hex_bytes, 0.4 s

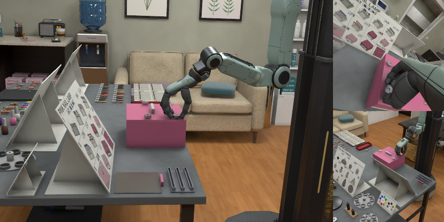R 53 442 1511, 0 100 -1, -98 0 18, 27, tips 18 31 147, 27 75 148, 6 81 149, -16 77 145. Base. Camera 577, 1 27 96, 100 -4 0

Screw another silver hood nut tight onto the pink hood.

7D07F27F8807800533D5283A8737F18007FA8038007EC7FC8007FB801800800800
